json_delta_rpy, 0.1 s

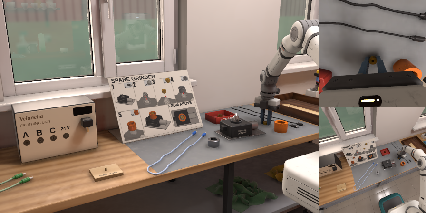R 671 -253 15, 0 0 -100, -94 -34 0, 22. Base. Camera -434 893 525, 86 -44 -27, -46 -89 -2

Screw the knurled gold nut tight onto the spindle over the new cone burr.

{"arm": {"position": {"x": 0.0, "y": 0.0, "z": 6.7}, "grip": 0.10}}
